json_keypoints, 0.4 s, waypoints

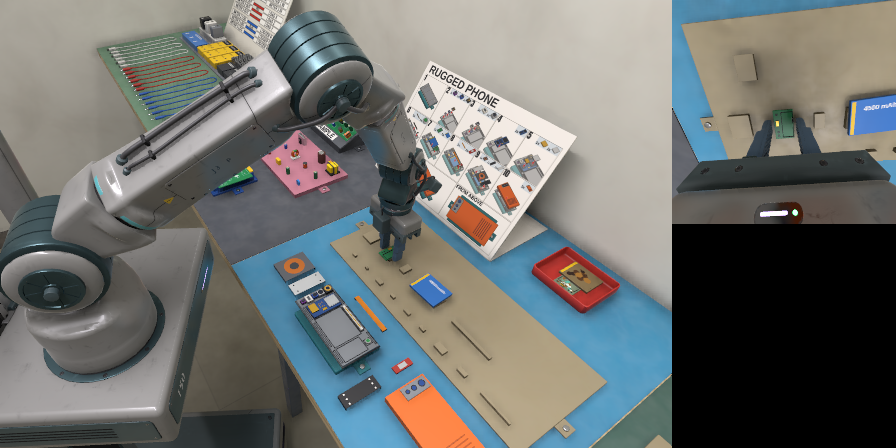R 527 279 825, 0 0 -100, 49 -87 0, 34. Base. Camera 378 -395 1523, 3 74 -68, 100 -5 0
{"arm": {"points": [527.5, 279.0, 945.4, 513.9, 302.3, 825.4, 540.5, 255.5, 825.4]}, "base": [0.0, 0.0, 0.000]}

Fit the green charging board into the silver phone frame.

{"arm": {"points": [528.2, 279.4, 950.3, 523.0, 288.0, 830.3, 532.9, 270.6, 830.3]}, "base": [0.1, 0.0, 0.000]}
